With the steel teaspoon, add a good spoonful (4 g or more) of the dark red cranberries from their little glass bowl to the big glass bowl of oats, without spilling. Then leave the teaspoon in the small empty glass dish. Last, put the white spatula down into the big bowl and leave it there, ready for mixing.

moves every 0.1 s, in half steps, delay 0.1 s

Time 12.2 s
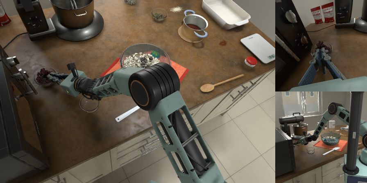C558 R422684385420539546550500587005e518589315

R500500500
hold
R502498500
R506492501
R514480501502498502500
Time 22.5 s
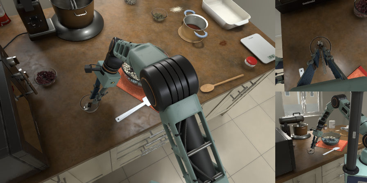C558 R472687361463590478449500586016e523575307

R509472504
R513458507
R517450508
R526442504
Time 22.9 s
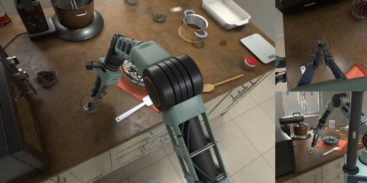C558 R474680362462590478449500586016e525572305

R541438499500500498534
R565450492504498491500
R587468489510496482500
R600494486516494475500
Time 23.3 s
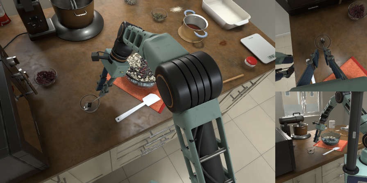C558 R485669361467592481449500586031e530563298

R604514484519492469500
R604526484520492468500e494472454
R602532486520492468500
R580550489516494473500
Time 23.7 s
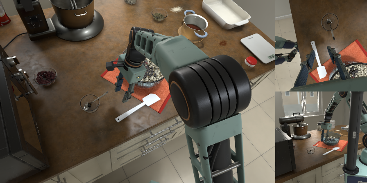C558 R507671358488599493444499583050e531556289

R557568492513496480500
R530582496507498489500
R511582498
R502566500
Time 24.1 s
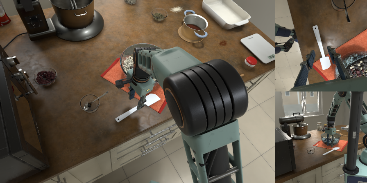C558 R518686356499600500442500582050e527559292

R500542500
R500522498
hold
hold
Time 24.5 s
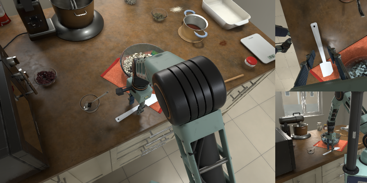C558 R518694356500600500442500582050e526562295

hold
R500502500
R500506500
R500510500
R500512500
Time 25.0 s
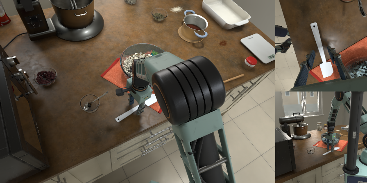C558 R518695356500600500442500582050e526562295

R500512500
R500512500
R500510500
R500510500
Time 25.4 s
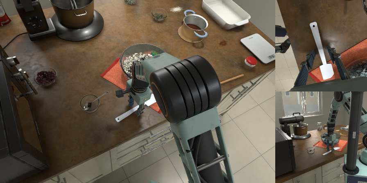C558 R518698356500600500442500581050e525564296

R500500500
hold
hold
hold
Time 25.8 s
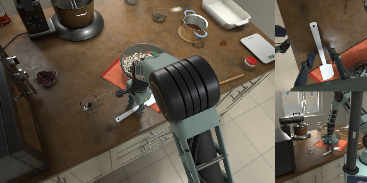C558 R518698356500600500442500582050e525564297

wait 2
R500500500500500500460
R500500500500500500460
R500500500500500500460
R500500500500500500460
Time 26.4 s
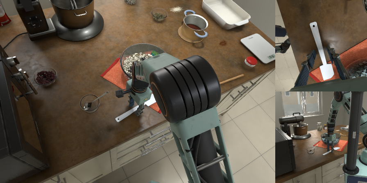C558 R518698356500600500442500582040e525564297

hold
hold
hold
hold
R502488492
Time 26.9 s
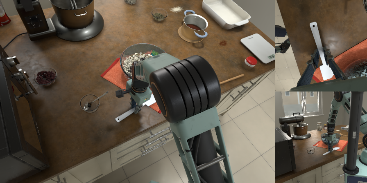C558 R518698356500600500442500582018e525564297

R504470484
R506444473
R509422467498500500500
R508404475496500501500
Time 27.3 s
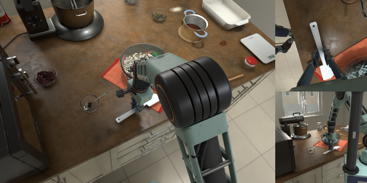C558 R518689352499600500442499582018e529556288

R505396487495500503500
R502392502495500505500
R498400518494500507500
R494424554492500506500
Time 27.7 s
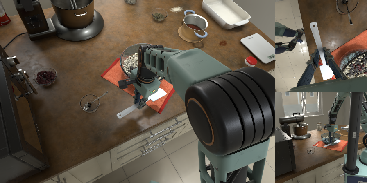C558 R519667350496600498442499582018e537549279

R489452586492500508500
R485474605492500510500
R486484610493500513500
R488488608493500511500
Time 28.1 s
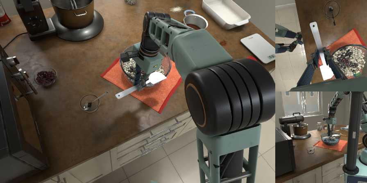C558 R517657368490599491442501582018e535558295

R486490606493500511500
R488506598493500513500
R492526582493500515500
R499550557493500515500
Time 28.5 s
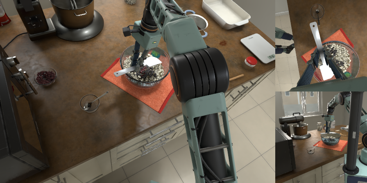C558 R515656389482597485442502581018e537577316

R503564533493502515500
R504556517495502511500
R502538511498500508500
R501520504
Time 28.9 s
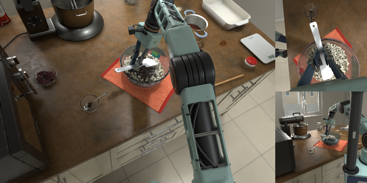C558 R515667396474594481442501582018e541587323

hold
hold
hold
hold
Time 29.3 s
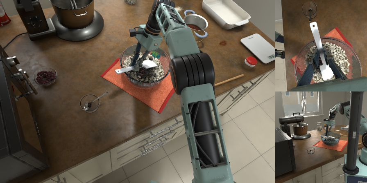C558 R516669397472594480442500582018e541589324

R500504500
R500508500
R500510500
R500508502
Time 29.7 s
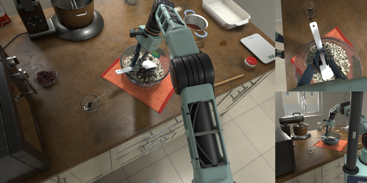C558 R516671397472594480442500582018e541589324

R500508500
R500510500
R500510500
R500500500
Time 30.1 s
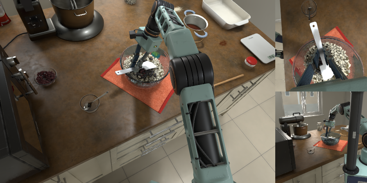C558 R516672397472594480442500582018e541589324

R500498500
hold
hold
hold
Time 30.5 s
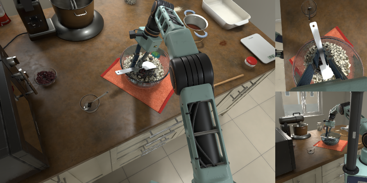C558 R516672397472594480442500582018e541589324

hold
hold
hold
R500500500500500500526
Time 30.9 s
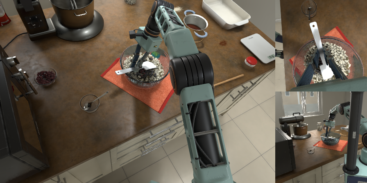C558 R516672397472594480442500582018e541589324

hold
hold
hold
hold
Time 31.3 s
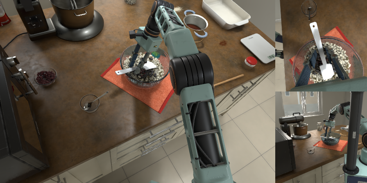C558 R516672397473594480442500582044e541589324

hold
R502496500
R503486503
R509472506
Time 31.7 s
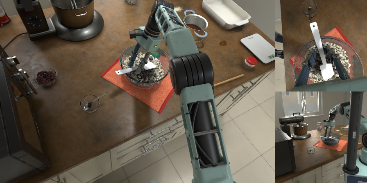C558 R516671397473594480442500582044e542589324

R513456507
R514440501
R513426487
R512420472
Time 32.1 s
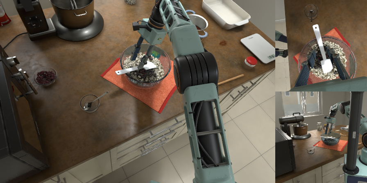C558 R519658397472594481442500582044e544585323

R512418466
R511424468
R508448475
R504470484
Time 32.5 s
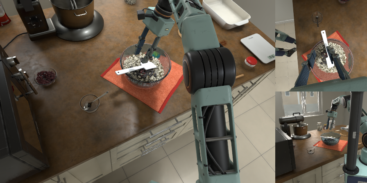C558 R521643390472594481442499582044e545574316

R501488494
hold
hold
hold
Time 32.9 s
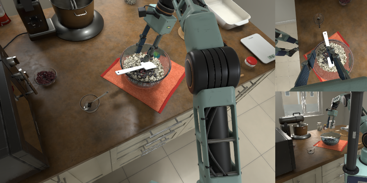C558 R521641389473594481442500582044e545574315

hold
hold
hold
hold
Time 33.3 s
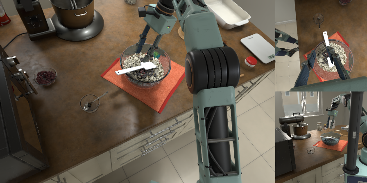C558 R521641389473594480442500582044e545574315

hold
hold
hold
hold
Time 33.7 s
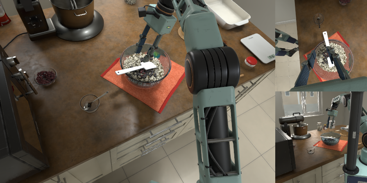C558 R521641389473594480442500582044e545574315

hold
hold
hold
hold
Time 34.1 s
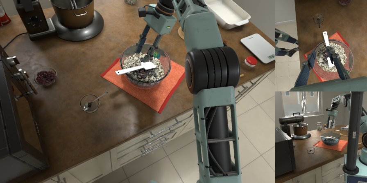C558 R521641389472594480442500582044e545574315

hold
hold
hold
hold
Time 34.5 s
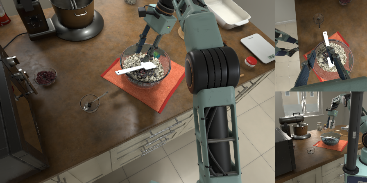C558 R521641389472594480442500582044e545574315

done
